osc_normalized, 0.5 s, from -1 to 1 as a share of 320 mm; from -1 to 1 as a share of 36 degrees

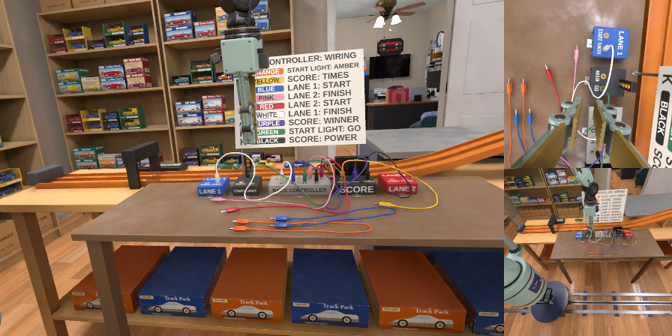R 567 493 191, -1 11 -99, 8 99 11, 20. Base. Camera 708 -307 303, -17 95 -25, 99 16 -7

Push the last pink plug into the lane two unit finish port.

[-0.206, -0.060, -0.104, -0.001, 0.746, -0.025, 0.77, 0.000, 0.000, 0.000]
